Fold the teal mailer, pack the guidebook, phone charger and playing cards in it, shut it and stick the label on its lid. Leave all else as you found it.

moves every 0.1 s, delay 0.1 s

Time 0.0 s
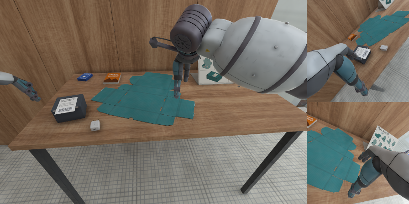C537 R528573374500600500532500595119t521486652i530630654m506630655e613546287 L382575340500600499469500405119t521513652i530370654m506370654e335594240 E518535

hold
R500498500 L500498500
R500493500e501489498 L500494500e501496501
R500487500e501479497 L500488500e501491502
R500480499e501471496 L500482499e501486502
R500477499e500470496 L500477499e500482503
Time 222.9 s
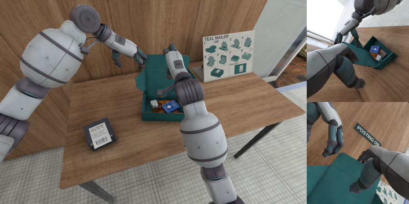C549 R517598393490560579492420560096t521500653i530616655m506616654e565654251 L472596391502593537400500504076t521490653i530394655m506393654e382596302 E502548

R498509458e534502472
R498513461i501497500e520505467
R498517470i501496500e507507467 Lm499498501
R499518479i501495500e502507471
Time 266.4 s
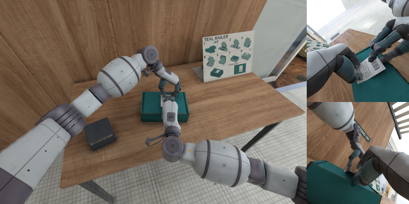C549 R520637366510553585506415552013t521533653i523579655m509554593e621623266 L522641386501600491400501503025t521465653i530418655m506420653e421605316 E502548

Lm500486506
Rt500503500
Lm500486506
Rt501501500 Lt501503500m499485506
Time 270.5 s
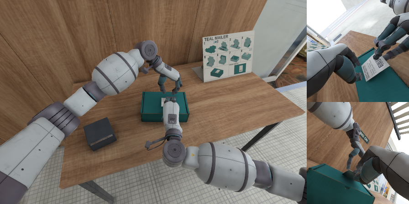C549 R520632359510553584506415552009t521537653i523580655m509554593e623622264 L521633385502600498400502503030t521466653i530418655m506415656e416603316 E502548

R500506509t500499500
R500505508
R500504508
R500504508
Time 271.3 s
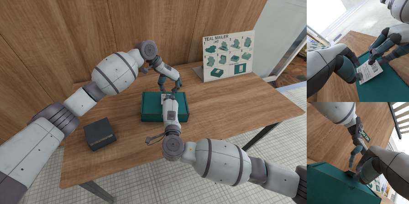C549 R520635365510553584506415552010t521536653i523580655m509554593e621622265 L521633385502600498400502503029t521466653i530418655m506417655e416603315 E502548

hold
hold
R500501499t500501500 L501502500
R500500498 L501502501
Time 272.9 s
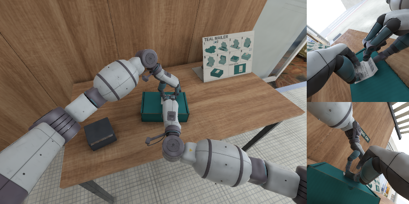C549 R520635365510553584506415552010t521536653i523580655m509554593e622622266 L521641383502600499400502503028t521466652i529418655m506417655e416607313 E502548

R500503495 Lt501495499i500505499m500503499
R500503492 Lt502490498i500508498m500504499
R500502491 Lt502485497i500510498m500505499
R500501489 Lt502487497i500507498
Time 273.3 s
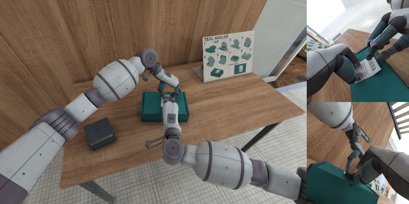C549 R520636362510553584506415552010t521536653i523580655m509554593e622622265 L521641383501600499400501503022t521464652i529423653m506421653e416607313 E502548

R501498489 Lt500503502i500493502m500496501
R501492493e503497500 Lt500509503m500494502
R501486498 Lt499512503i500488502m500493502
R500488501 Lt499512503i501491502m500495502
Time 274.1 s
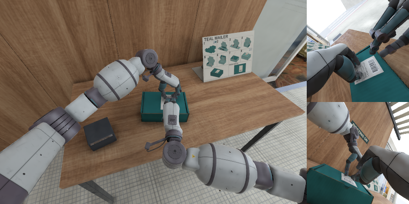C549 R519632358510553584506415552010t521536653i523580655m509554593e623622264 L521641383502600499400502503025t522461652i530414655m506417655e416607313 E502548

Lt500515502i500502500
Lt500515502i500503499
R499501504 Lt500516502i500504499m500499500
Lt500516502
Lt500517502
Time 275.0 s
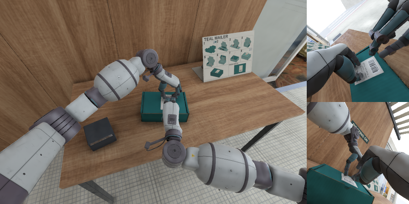C549 R519632358510553584506415552010t521536653i523580655m509554593e623622264 L522641383502600499400502503028t521466653i530418654m505416655e416607313 E502548

R500502519 Lt500516502
R499504529e495496512
R499505532e494495514 Lt500515502
R500507528e495496511
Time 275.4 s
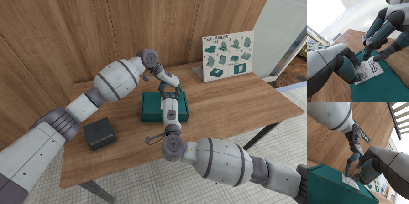C549 R519632366510553584506415552010t521536653i523580655m509554593e622621266 L522641383502600499400502503029t521467653i530418654m505417655e416607313 E502548

R500510518
R500511511 Lm501501499
R499512506
R500512503 Lm501500500
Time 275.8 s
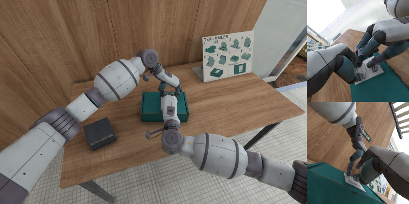C549 R520636372510553584506415552010t521536653i523580655m509554593e620621269 L522641383502600499400502503029t522467653i530418654m506418654e416607313 E502548

R499510498 Lt499514502
R500507491
R499505483e504502493 Lt499513502m499500500
R499504482
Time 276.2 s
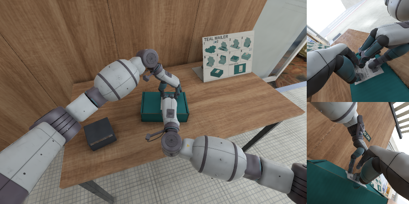C549 R520639371510553585506415552007t522540653i523580655m509554593e619622268 L522641383501600499400502503030t521468653i530418654m506418654e416607313 E502548

R499503490t499495501
R500502498
Rt499494501 Lt499512502
hold
R500501501t499493501 Lt499512502
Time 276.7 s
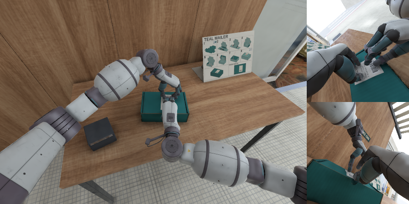C549 R519639366509553585506415552007t522540653i523580655m509554593e620623266 L522641383501600499400501503029t521467653i530418654m505418654e416607313 E502548

R500491499t499489501i499504500
R503478497t499484501i499507500 L497511501
R517471495t500485500i499510499e520484498 L497503502
R534473494i499511500e534474490 L497495504t499512502
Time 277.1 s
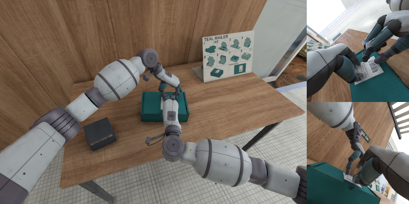C549 R520633365509553584506415552022t521527654i523584655m509554593e622622265 L522641383501600499400501503029t521467654i530418654m505418654e416607313 E502548

R548478494t501497500i499508500e543468481 L498496507t500509501
R554481493e545465474 L500500508t500498500
R555484491t500501500e545463471 L501510505t501490498
R555484491e542460470 L500512502t501489498
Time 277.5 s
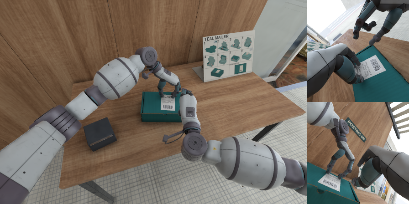C549 R539624361509553584506415553032t521521654i522593655m509554593e637610258 L521640385502600498400502503038t521476655i530418654m505418654e416606313 E502548

R554484492e540458468 L500511500t500490498
R555485494e537457467 L500510499t500490498
R553487495e533457467 L501503497t500490498
R548488496e527460470 L502495493t501489498
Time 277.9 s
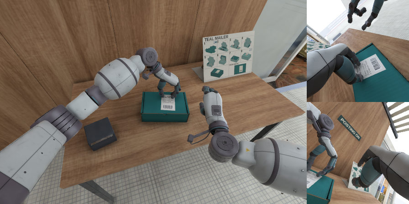C549 R562617358510553584506415553032t521522653i522594655m509554593e654593246 L521641386501600499400501503034t521472654i530418654m505418654e417605314 E502548

R530491497 L502493483t501491499
R512496498 L499494474t500499500
L498503475t500503501
L498507485t500504501
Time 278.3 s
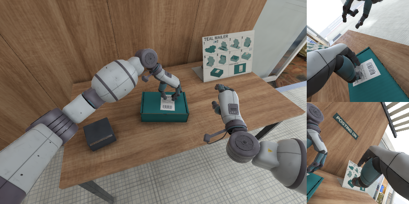C549 R572614356509553584506415553032t521522653i522594655m509554593e661582237 L521639378502600499400502503024t521462652i530418654m505418654e413607312 E502548

L500512494t500503501
L501512499
L501509500t500501500
L500508499
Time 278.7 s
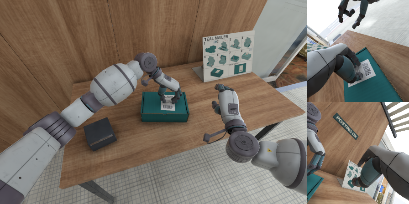C549 R572614356510553584506415552032t521522653i522594655m509554593e661582237 L521641375502600499400502503028t522466653i530418654m505418654e411609309 E502548

L500501498
L500493495
L500492485
L499494476
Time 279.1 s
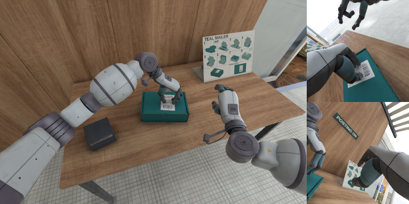C549 R572614356510553584506415553032t521522653i522594655m509554593e660582237 L521640373502600498400502503028t521466653i530418654m505418654e411609309 E502548

L499503477
L500507486e492504495
L500511495e496502497
L500512500
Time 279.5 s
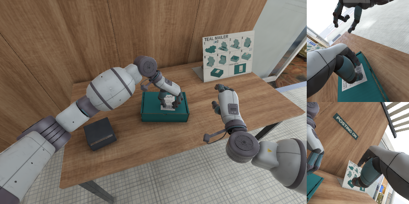C549 R572614356510553584506415552032t521522653i522594655m509554593e661582237 L521640366502600499400502503028t521466653i530418654m505418654e407611306 E502548

L500508501
hold
hold
hold
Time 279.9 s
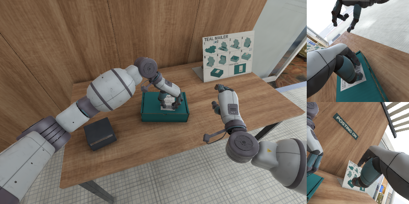C549 R572614356510553584506415552032t521522653i522594655m509554593e661582238 L521642367502600499400502503028t521466653i530418654m505418654e407611307 E502548

hold
Lt499501501
R501500500
hold
hold
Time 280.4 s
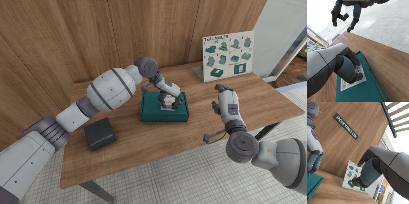C549 R572614356510553584506415552032t521522653i522594655m509554593e661582237 L521641366501600498400501503028t522466653i530418654m505418654e407611307 E502548

hold
L500494501t499505500i500497500m500497500
L497480501t499510500i500493500m500493500
L483469502500497499500t500512500i500490500m500490500
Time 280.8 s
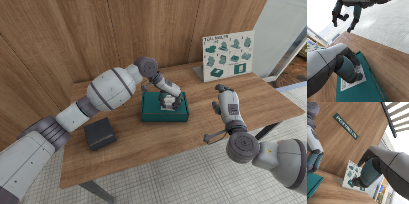C549 R572614356510553584506415553032t521522653i522594655m509554593e661582237 L521640366501600498400501503032t521468653i530416654m505416654e407611306 E502548

L466469502500495500500t501509500i500491500m500491500
L451479502500493500500
L444487504500492500500
L440493504500491500500
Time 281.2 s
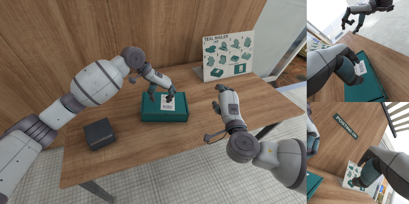C549 R572614356510553584506415552032t521522653i522594655m509554593e661582237 L506629367502600499400502496052t521478653i530406654m505406654e398607305 E502548

L441493505500491501500
L441493504500491501500
L441493504500491501500
L440492503500491501500
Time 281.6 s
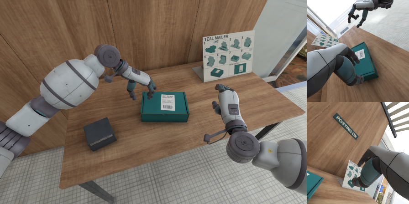C549 R572614356509553584506415553032t521522653i522594655m509554593e661582237 L485626369501600500401501484052t521479653i530406654m505406654e380604296 E502548

L441493503499491501500e463484475
L443493504500492501500e465483476
L449494504500493501500
L468497502500495501500
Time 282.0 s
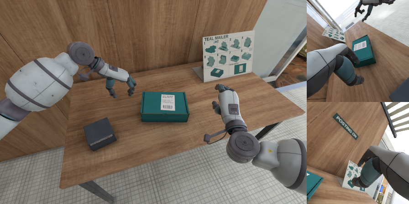C549 R572614356510553584506415553032t521522653i522594655m509554593e661582237 L459623371500600500404500471052t521479653i530406654m505406654e365598285 E502548

L488498501
hold
hold
hold
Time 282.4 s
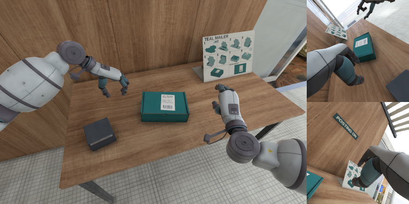C549 R572614356510553584506415552032t521522653i522594655m509554593e661582237 L453622371500600500405500468053t521479653i530406654m505406654e360596282 E502548

hold
hold
L500500500
L500500500
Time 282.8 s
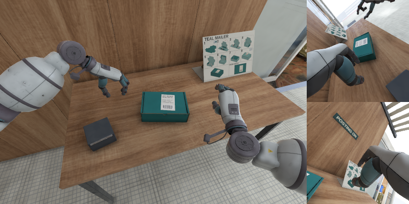C549 R572614356510553584506415552032t521522653i522594655m509554593e661582237 L453622371500600500405500468053t521479653i530406654m505406654e361596282 E502548

hold
hold
hold
hold
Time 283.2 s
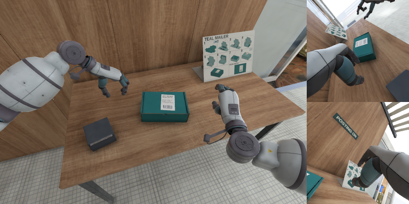C549 R572614356510553584506415553032t521522653i522594655m509554593e661582237 L453622371500600500405500468053t521479653i530406654m505406654e360596282 E502548

hold
hold
hold
hold
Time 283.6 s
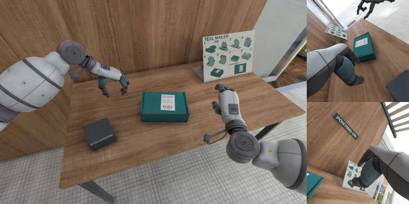C549 R572614356510553584506415553032t521522653i522594655m509554593e661582237 L453622371500600500405500468053t521479653i530406654m505406654e360596282 E502548

done
